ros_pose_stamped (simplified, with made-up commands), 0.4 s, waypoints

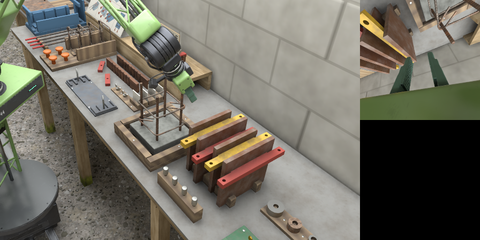R 931 8 279, 31 40 -86, -70 71 8, 36. Base. Camera 1168 -975 950, -21 77 -61, 95 30 5
pose: {position: {x: 0.9310, y: 0.0079, z: 0.2787}, orientation: {x: -0.358, y: 0.896, z: 0.135, w: 0.228}}
gripper: {position: 0.0361}
base: {forward: 0.0000, left: 0.0000, turn_left: 0.000}

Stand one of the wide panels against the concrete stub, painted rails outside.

pose: {position: {x: 1.0519, y: -0.0374, z: 0.2187}, orientation: {x: -0.436, y: 0.864, z: 0.113, w: 0.223}}
base: {forward: 0.0001, left: 0.0000, turn_left: 0.000}
